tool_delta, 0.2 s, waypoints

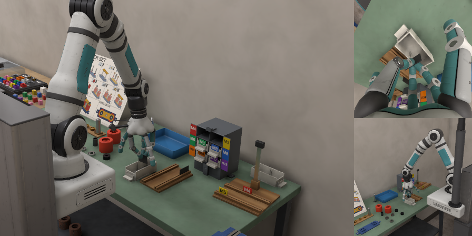R -94 770 1490, 10 99 -6, 72 -3 69, 2, tips 0 -8 146, 93 -30 143, 6 7 147, -6 7 147, -94 -30 143. Base. Camera 852, 2 38 92, 100 -4 0

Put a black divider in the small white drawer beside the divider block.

R506498501499500491498t500503498i501500500m495495496r504496497l500500501 B500500500
